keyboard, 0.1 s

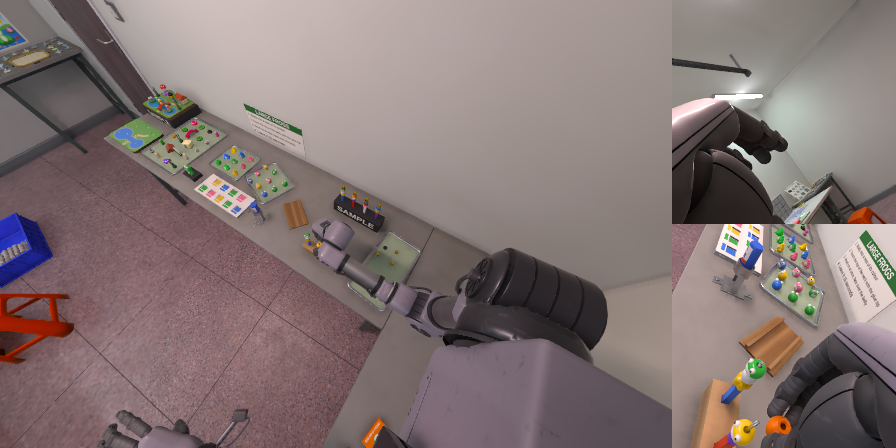R -57 793 385, 1 100 0, -55 1 84, 11, tips 15 34 125, 22 60 125, 5 61 125, -12 43 55, -28 40 51. L -378 599 -125, -77 61 19, 58 79 -19, 96, tips 15 12 123, 26 -105 124, 5 -106 125, -16 -106 122, -40 -102 103. Base. Camera 983, 0 87 50, 100 0 0

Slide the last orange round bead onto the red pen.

R> a3 f1 w2 q1 x11
